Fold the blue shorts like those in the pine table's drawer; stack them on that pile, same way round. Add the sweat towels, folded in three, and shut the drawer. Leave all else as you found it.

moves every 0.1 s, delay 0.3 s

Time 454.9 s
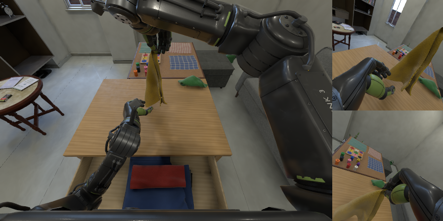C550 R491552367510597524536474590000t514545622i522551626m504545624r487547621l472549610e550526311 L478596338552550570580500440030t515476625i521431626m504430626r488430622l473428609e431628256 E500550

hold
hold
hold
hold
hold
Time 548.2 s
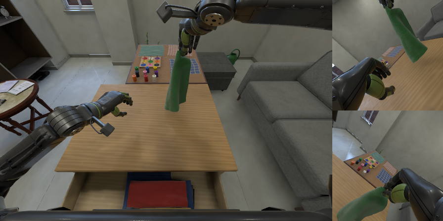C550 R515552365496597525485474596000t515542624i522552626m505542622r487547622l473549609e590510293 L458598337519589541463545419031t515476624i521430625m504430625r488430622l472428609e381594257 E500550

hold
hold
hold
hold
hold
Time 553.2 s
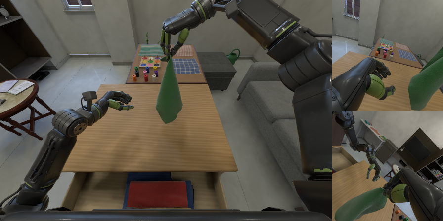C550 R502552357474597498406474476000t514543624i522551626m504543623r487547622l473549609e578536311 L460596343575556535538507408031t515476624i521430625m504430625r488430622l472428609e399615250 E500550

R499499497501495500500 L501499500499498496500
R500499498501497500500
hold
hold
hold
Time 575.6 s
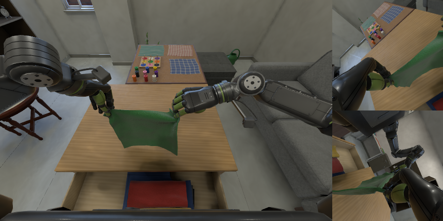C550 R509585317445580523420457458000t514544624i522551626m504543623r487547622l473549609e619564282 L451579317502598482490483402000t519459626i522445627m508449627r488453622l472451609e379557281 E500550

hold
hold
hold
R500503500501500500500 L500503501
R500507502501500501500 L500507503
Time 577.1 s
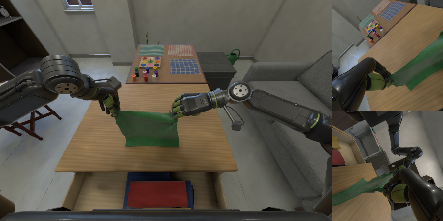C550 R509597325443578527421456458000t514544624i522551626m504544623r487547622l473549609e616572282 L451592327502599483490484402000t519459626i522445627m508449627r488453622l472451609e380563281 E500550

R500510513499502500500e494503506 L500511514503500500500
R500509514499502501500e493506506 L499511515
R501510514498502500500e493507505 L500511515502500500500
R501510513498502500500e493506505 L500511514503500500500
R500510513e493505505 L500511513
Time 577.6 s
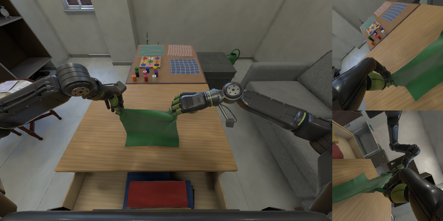C550 R509604334443578526420454463000t514544624i522551626m504544623r487547622l473549609e613575285 L451599336502599488490488401000t519459626i522444627m508449627r488453622l472451609e381567282 E500550

R500511513499502500500 L500512513502500499500
R500511513498502500500 L500512514
R500511513498503500500 L500512514502500500500
R500511513498503500500 L500511513
R500511513498503500500 L500512513
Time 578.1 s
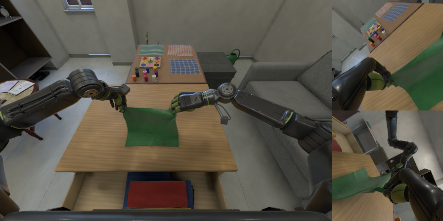C550 R509611341444579525418452467000t514544624i522551626m504543623r487547622l473549609e609579288 L451607344503600491490491401000t519459626i522444627m508449627r488453622l472451609e383570283 E500550

R500510513498503500500 L500512513502499500500
R500511513497503500500 L500512513
R500511512497503500500 L500512513502500500500
R500511512498503500500 L500512514
R500511513498503500500 L500512513502500500500
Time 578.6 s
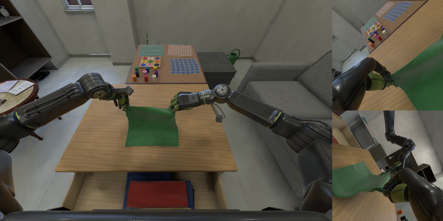C550 R509616348445580525417451473000t514544624i522551626m504543623r487547622l473549609e604582290 L451613351502600493491493401000t519459626i522444627m508449627r488453622l472451609e386574284 E500550

R500511513497504500500e491503506 L500511513
R500511513497505501500e491503506 L499511513502500499500
R500511513497505501500 L500512514502500499500
R500511513497504500500 L500512514503500500500
R500510513497505500500 L500512513
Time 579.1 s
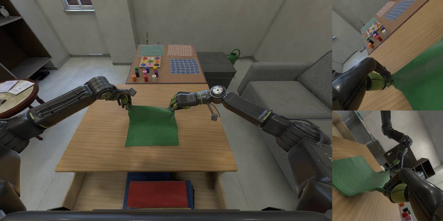C550 R509623355446581524416449482000t514544624i522551626m504543623r487547622l473549609e600585293 L451620359503600496490496401000t519459626i522444627m508449627r488453622l472451609e388577286 E500550

R500511513497505501500 L500512513502500500500
R500511512496505501500 L500511513502500500500
R500511512496505500500 L500511514
R501510513496505500500 L500512514
R500510513496504500500 L500512514501500500500e508502507
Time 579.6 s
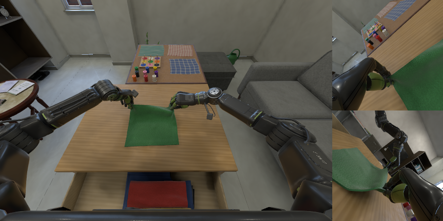C550 R509630362447582523415448492000t514544624i522551626m504543623r487547622l473549609e594588295 L451627367503600499490499401000t519459626i522444627m508449627r488453622l472451609e392580288 E500550

R500509513496504500500 L500511514
R500508512496504500500 L500508513
R500507510496503501500 L500508510
R500505507497502501500 L500506508
R500503504498502500500 L500504505
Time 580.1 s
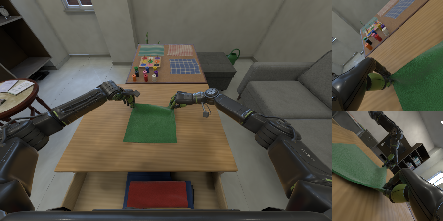C550 R509636370449584520415448503000t514544624i522552626m504543623r487547622l473549609e587589298 L451634375503600499490500401000t519459626i522444627m508449627r488453622l472451609e397582292 E500550

R501500502 L501501502
hold
L500499499
R500499499
hold
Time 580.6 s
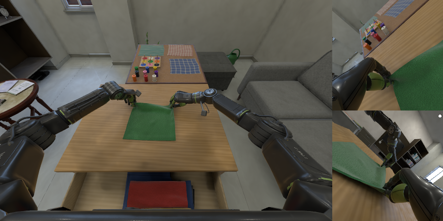C550 R509638372449584519415447507000t515544624i522552626m504543623r487547622l473549609e584590299 L451636378503600500490500401000t519459626i522444627m508449627r488453622l472451609e399583293 E500550

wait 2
Rt505532482 Lt501460479
Rt504522489i498486494m500502500r499506501l498506501 Lt500471486i498517493m497507495r499494501l499494501
Rt501497499i499506500m499519503r499516501l497514502 Lt497499497i499497499m496491499r499484501l498482502
Rt501479501i499521500m499527503r500525500l499526500 Lt496520499i500487499m498477500r500475500l500475500
Rt501474501i499521499m499526503r500524500l501520499 Lt496524499i498482499m498481500r500478499l501482499
Rt501472500i499520497m501518500r501513499l502512499 Lt498523499i499482498m499486499r501487499
Rt500488500i499513497m501516499r501505499l502507499 Lt500510499i499490499m499493499r501493499l501493499
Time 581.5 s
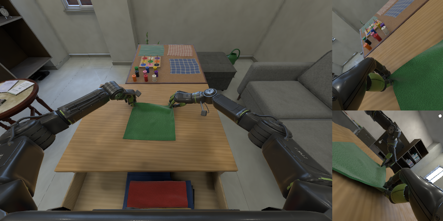C550 R509638372449584519415447507005t514539623i522561627m504557624r486563623l470564611e584590299 L451636378503600500490500400007t517462624i522440626m505439626r487438623l471434611e399583293 E500550

Rt500496500i499508498m501512499 Lt500503500i500497500
Rm501508500
Ri499499500
Rt500498501i499497501m501501501
Ri499495501m500500501
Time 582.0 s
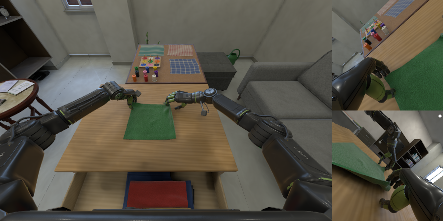C550 R509638372449584519415447507050t515518624i521584624m504582625r488576622l473579609e584590299 L451636378503600500490500400045t515483624i521424625m504423625r488423621l472421609e399583293 E500550

Ri500493501m500499501
Ri500493501m500498501
Rt499497500i500494500m500498500
Ri500496500m500498500
Rt499496500i500497500m500498500
hold
Rm500499500
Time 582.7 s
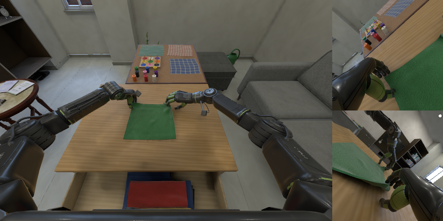C550 R509637372449584519415447507044t515518624i521576625m504578625r488576622l473579609e584590299 L451636378503600500490500400045t515483624i521424625m504423625r488423621l472421609e399583293 E500550

Rm500499500
hold
R504498500500499499500t499496501i500501501 L499498503
R509496500499500497500 L497497507
R515490499498501495500i500502500e513486501 L495492507
R517484497498503494500e521481499 L494486504
R515480495498507494500t500502499 L494480502
R510480492497510495500t501503499m500499499 L496477499
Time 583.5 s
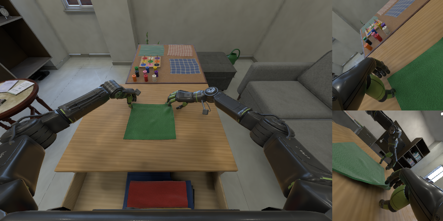C550 R513636372453587517413451508046t514514625i521575626m504577626r488576622l473579609e587587299 L450635380503600499490500401045t515483624i521424625m504423625r488423621l472421609e400582294 E500550

R504482491496511495500 L499480496
R500485490496512495500i499501500 L501484494501500499500
R497487489496513496500 L501488489
R495488488495514496500 L501489485501500500500
R494490488496513496500e504457507 L502491483
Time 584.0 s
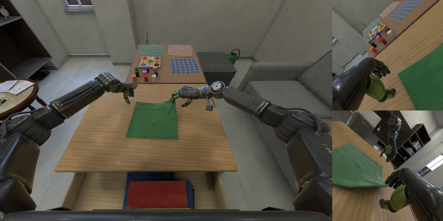C550 R518627369466592519412462526044t515517624i521576625m504576625r488576622l473579609e600575297 L448625380504600500490501400045t515483624i521424625m504423625r488423621l472421609e397578293 E500550

R494491489497513496500m501500501e496450511 L502492483501501500500
R494493487496511498500e495458508 L502493484
R494496486495508499500e501493500 L501495486e496500497
R498496491497508498500i501500500e507520493 L502496488e495498496
R501495496498509498500e506519494 L502496489
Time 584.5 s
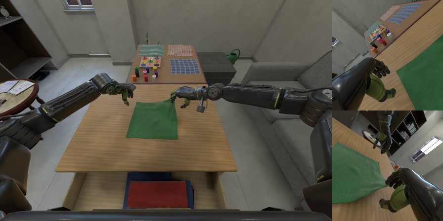C550 R515623364476595520418469549044t515517624i520577625m504576625r488576622l473579609e601553300 L449621372504600502489503401045t515483624i521424625m504423625r488423621l472421609e392578289 E500550

R500496495498510498500e502512497 L502496488501500500500
R496496490497512498500e501510498 L502497485
R495496488497514498500m499500499 L501496482501501500500
R494497487497515499500 L502498481
R494498487496515499500 L502498482
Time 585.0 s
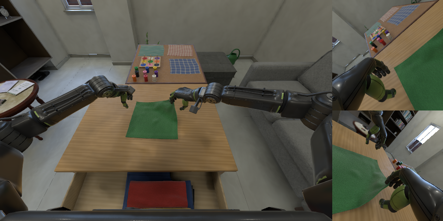C550 R514621359483597518427475564044t515517624i521576625m505576626r488576622l473579609e604561298 L449619366504600503489504401045t515483624i521424625m504423625r488423621l472421609e388577286 E500550

R495499487496515499500 L503499484
R495499488496515499500 L502499484
R494499487496515499500 L502499484
R494499487496515499500 L502499484
R495500487496515499500 L502499484
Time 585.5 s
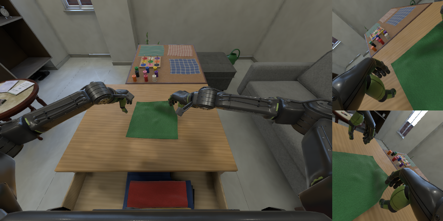C550 R511620353489598515447482583044t515517624i521576625m504576625r488576622l473579609e601567299 L450619357504600504488504401045t515483624i521424625m504423625r488423621l472421609e385577282 E500550

R494500487495515499500 L502499484
R494500487495515500500 L502499485499501500500
R494500487495514500500 L502500485
R495501488496513499500e484501509 L502500486
R495501489496511499500 L502500488
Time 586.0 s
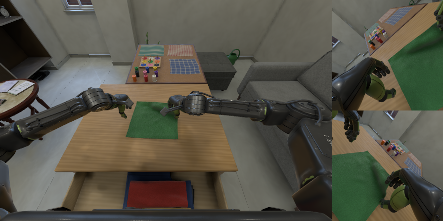C550 R508621346494599509473490596044t515517624i521576625m504577625r488576622l473579609e594571303 L451619349504600503488504401045t515483624i521424625m504423625r488423621l472421609e383577278 E500550

R497500491497509500500m500500501 L501499491
R498499494498506500500 L501499494
R499500497499503500500i499500500
R501500499 L501499498
hold
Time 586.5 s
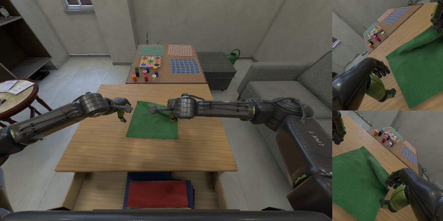C550 R506621341496600503492496600045t515517624i521576625m504577626r488576622l473579609e587572306 L452619343504600503488504401045t515483624i521424625m504423625r488423621l472421609e381577276 E500550

hold
Rm501499499
hold
hold
hold
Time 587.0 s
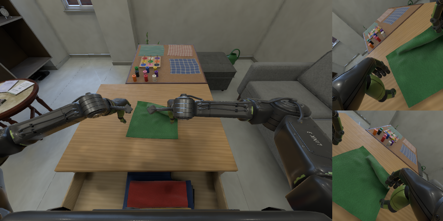C550 R506621341496600503492496600044t515517624i521576625m504577626r488576622l473579609e587572306 L452619343504600503488503401045t515483624i521424625m504423625r488423621l472421609e381577276 E500550

hold
Ri501500500
hold
R502501499 L502501500
R503505500500501500500 L504505502
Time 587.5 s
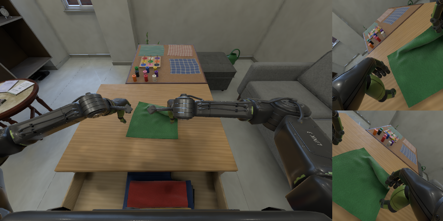C550 R506621341496600503492496600044t515517624i522576625m504576625r488576622l473579609e587572306 L452619343504600503488503401045t515483624i521424625m504423625r488423621l472421609e381577276 E500550

R505511500499502499500 L506511503e505503505
R507516501499503499500 L508516505499501500500
R507520501499503500500i499500499m500499500 L508519505
R506522501 L506521503
R504519501m499500501 L505520501
R503517501i499501501 L503517500500500500500
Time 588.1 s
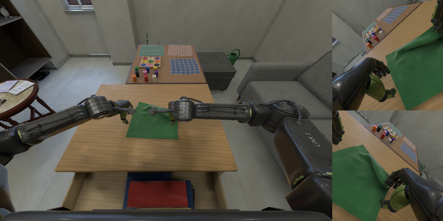C550 R508629342497600502496498600044t515517624i522576625m504576625r488576622l473579609e587576304 L454627345504600502487502401045t515483624i521424625m504423625r488423621l472421609e384580278 E500550

R502514500 L502514499
R501511500 L501510499
R501506500 L501506499
R500502499
Ri501500500m501499499
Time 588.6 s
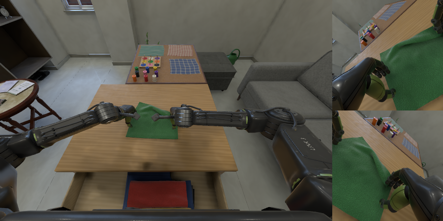C550 R509637342497600502496498600044t515517624i520577626m503577626r488576622l473579609e588580303 L456635346504600501487502401045t515483624i521424625m504423625r488423621l472421609e386584278 E500550

hold
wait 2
R501501499 L500500500
R501502499 L500501500
R501503499 L501502499
R501502499 L501502499
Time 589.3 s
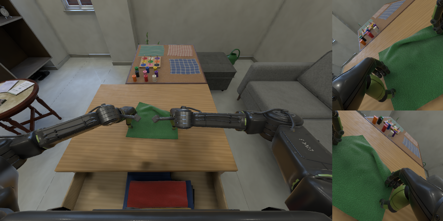C550 R509638342497600502496498600044t515517624i521576626m504576625r488576622l473579609e588581302 L456637346504600502487502401045t515483624i521424625m504423625r488423621l472421609e386584278 E500550

R501502499i499500499 L501502499
R501502499 L500502499
R501502499 L500502499
R501502499m500501500 L500503499
Lt500499500
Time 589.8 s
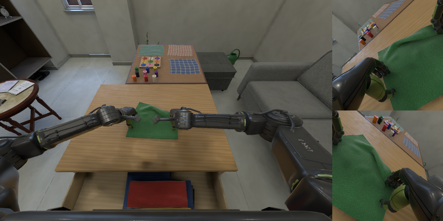C550 R509640342496600502496498600044t515517624i521577625m504576625r488576622l473579609e588582302 L456638346504600502487502401045t515483624i521424625m504424625r488423621l472421609e386585278 E500550

R501502499i500499501m500501501
R501503500
Lm500500501
hold
Li501499500
hold
Lt500498500
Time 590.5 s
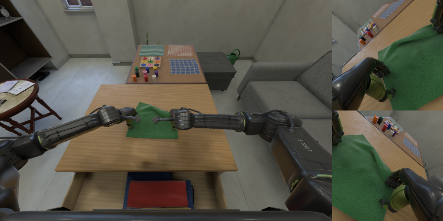C550 R509640343496600503496497600044t515517624i521576625m504576625r488576622l473579609e587582303 L456638347504600502487503401045t515483624i521424625m504424625r488423621l472421609e386585278 E500550

R501502499
R501499499
R501495500
R501491500498501500500m501502500 Li499500500
R501487499
R501487497 Lt501498500
R501490493
R501495490m500501500 Lm500498500
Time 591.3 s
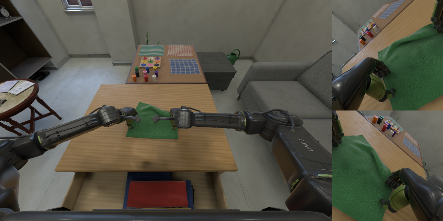C550 R509637343496600501497499600045t515517624i521577626m504577625r488576622l473579609e588580303 L456638347504600502487503401044t515483624i521424625m504424625r488423621l472421609e386585278 E500550

R500498488
R500501488
R500503489
R500504492m499500500 Lm500499501
R500504495i499499499
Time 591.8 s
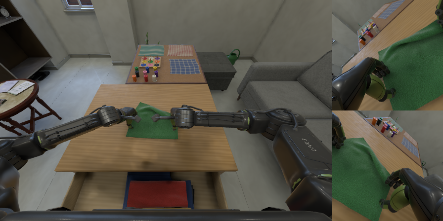C550 R509634338496600501497499600045t515517624i521577626m504577625r488576622l473579609e589581302 L456638346504600502487502401044t515483624i521424625m504424625r488423621l472421609e386585278 E500550

Li501500500
hold
Rm500499500
hold
R501498500m501499500 Lt500499500m500498501
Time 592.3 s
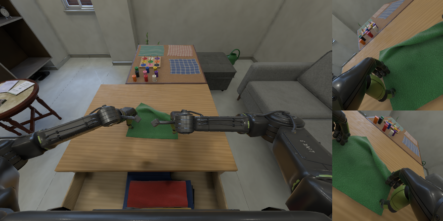C550 R509636336496600501497499600044t515517624i520576625m503577625r488576622l473579609e589582302 L456638346504600502487502401044t515483624i522424625m504424625r488423621l472421609e386585278 E500550

R501495501
R501491504i500500501 Li499500500
R501486507501500499500e500489505
R501484510i501501501
R501487511
R501491512
R501495514
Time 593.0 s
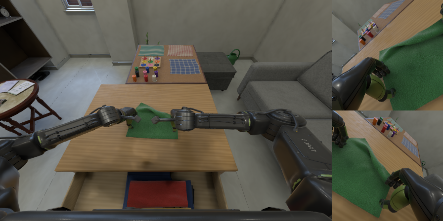C550 R510632338497600501497499600044t515517624i521575626m504577625r488576622l473579609e588578303 L456638346504600502487503401044t515483624i521424625m504424625r488423621l472421609e386585278 E500550

R501497515
R501499516499500501500
R502500517498500500500
R502500518498500500500
R501499518498500500500
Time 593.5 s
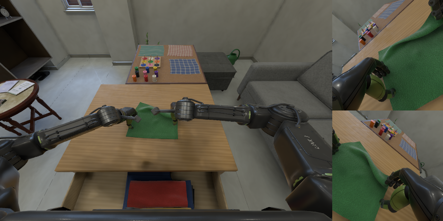C550 R510629346497600501497499600044t515517624i522576626m504577625r488576622l473579609e588576304 L456638346504600502487503401044t515483624i521424625m504424625r488423621l472421609e386585278 E500550

R501499518498500500500e496494504 Li501500500
R501500517498500500500
R501502517
R502504516499500500500
R502505515499500500500
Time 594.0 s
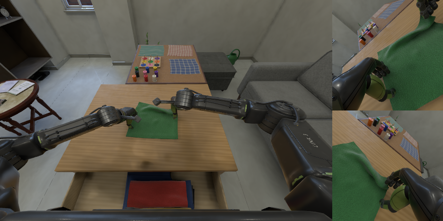C550 R510629356497600496497503600044t515517624i522576626m504576625r488576622l473579609e585574306 L456638346504600502487503401044t515483624i521424625m504424625r488423621l472421609e386585278 E500550

R502506515499500501500
R502506513499500500500 Li499500500m500497501
R502506511
R501504508500500500500
R500503506
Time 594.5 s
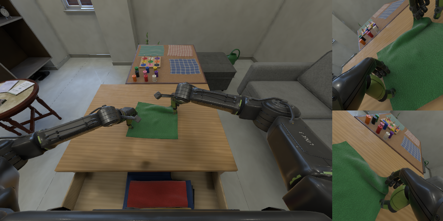C550 R511633365497600493497507600044t515517624i522576626m504576625r488576622l473579609e582575307 L456638346504600502487503401044t515483624i521424625m504424625r488423621l472421609e386585278 E500550

hold
hold
hold
Ri499511499m500491500
Ri499515500
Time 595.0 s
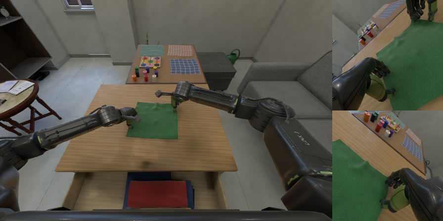C550 R511635368497600493497507600044t515517624i522576626m504576625r488576622l473579609e580576308 L456638346504600502487503401044t515483624i521424625m504424625r488423621l472421609e386585278 E500550

Ri500514500m500490500 Lm500497500
Ri500509500m500495500 Lt500499500
Ri500506499 Lt500499500i501500500
Lt499500500m500498501
Lt499500500m500499501
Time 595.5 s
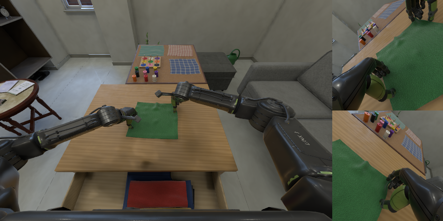C550 R511635368497600493497507600047t515517624i521593626m504565626r488576622l473579609e580576308 L456638346504600502487503401044t515483624i521424625m504423625r488423621l472421609e386585278 E500550

Lt499500500
Lt500500499i500501500
Lt500499500
Lt500499500
Li499500500
R501498499 Lm499499501
R501496499
R501492499
R501489498500500501500 Lm500499501
R500487497501500501500
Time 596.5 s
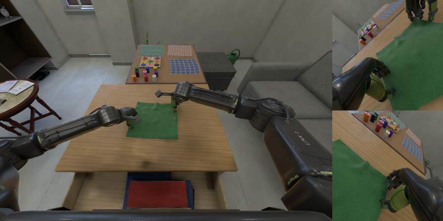C550 R511634368497600493497507600048t515517624i521596625m504565625r488576622l473579609e580575308 L456638346504600502487503401044t515483624i521424625m504423625r488423621l472421609e386585278 E500550

R500488495e504492501
R500490493501500500500
R500493491501500500500
R499495490501500500500
R499497491
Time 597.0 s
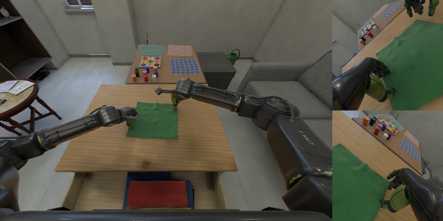C550 R511628366496600495497505600048t515517624i521596625m504565625r488576622l473579609e583572308 L456638346504600502487503401044t515483624i521424625m504423626r488423621l472421609e386585278 E500550

R500498493 Lt500499501m500499500
R500499496
R500499498501500500500
Lt501500500
hold
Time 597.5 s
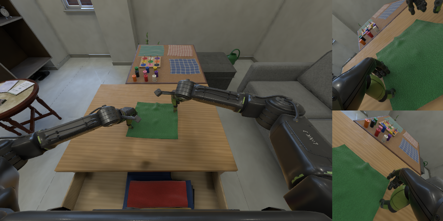C550 R511627362497600496497504600048t515517624i521596625m504565625r488576622l473579609e584572307 L456638346504600502487503401044t515483625i521424625m504423625r488423621l472421609e386585278 E500550

R500499499i500492500m500512500 Lm501500500
R500499495i500486500
R499499489i500486500 Li501500500
R500500483502500500500
R500500479t500505500i500501501m500499500 Lt500499499
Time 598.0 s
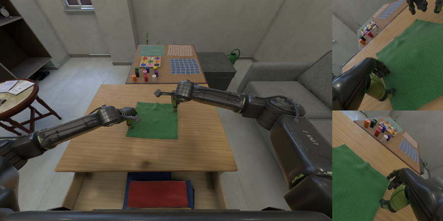C550 R511627362497600496497503600049t515517624i521588625m504574626r488576622l473579609e584572307 L456638346504600502487502401044t515483625i521424625m504423625r488423621l472421609e386585278 E500550

R499501478502500500500t500500501i500496500m499500500 Lm499500501
R499502478502500500500t500503500i500497500m500499500 Li500499500
R499505478t500498500i500495500m500501500
R499508479501500500500e504504497
R499511482i500498500
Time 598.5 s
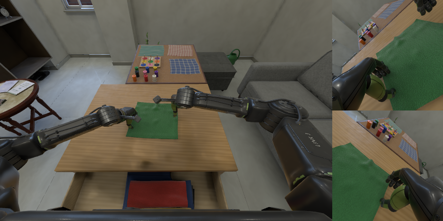C550 R510627353496600500497500600044t515519625i521580625m504576625r488576622l473579609e587575305 L456638346504600502487502401044t515483624i521424625m504423625r488423621l472421609e386585278 E500550

R500513486501500500500
R500515491 Li499500500
R500515495 Lt500500501
R500512497
R500508498
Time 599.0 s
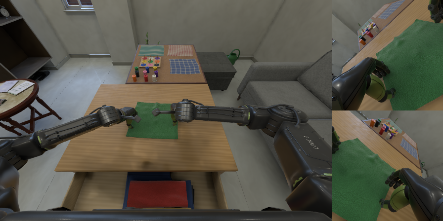C550 R510634343496600502497498600044t515518624i521576625m504577626r488576622l473579609e588579303 L456638347504600502487503401044t515483624i521424625m504424625r488423621l472421609e386585278 E500550

R500504499 L500503498
hold
hold
hold
R501501500
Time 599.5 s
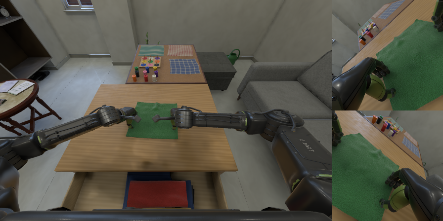C550 R510638343496600502497498600044t515518624i521576625m504577626r488576622l473579609e588581302 L456638347504600502487503401044t515483625i520424625m504424626r488423621l472421609e386585278 E500550

R501502500 Lm501500500
R501503499 L500502498
R500503499
R500503499 Li501500500
R500503499 Lt500500499m499500500
R501503499 L500503498
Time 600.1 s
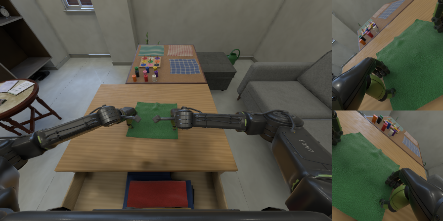C550 R510640343496600502497498600044t515518624i521576625m504577625r488576622l473579609e588582302 L456638346504600502487502401044t515482625i521424625m505424625r488423621l472421609e386585278 E500550

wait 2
Rt500499500m500499500
R501503499
Li499500500
Lt500500501
hold
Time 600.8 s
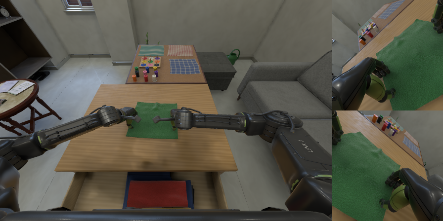C550 R510640343496600502497498600044t515517624i521576625m504576625r488576622l473579609e588582302 L456638347504600502487503401044t515483624i521424625m504424625r488423621l472421609e386585278 E500550

hold
Rt500505500i500495500m500495500r500495500l500495500 Lt500495500i500505500m500504500r500505500l500505500
hold
Ri500495500m500495500r500495500l500495500 Lt500495500i501505500m500505500r500505500l500505500
Rt500505500i500495500m500495500r500495500l500495500 L500503499t500495500i501505500m500504500r500505500l500505500
Ri500495500m500495500r500495500l500495500 Lt500495500i500505500m500504501l500505500
Rt500505500i500495500m500495500r500495500l500495500 Lt500495500i500505500m500504501r500505500l500505500
Rt500505500i500495500m500495500r500495500l500495500 Lt500494500i500505500m500504500r500504500l500505500
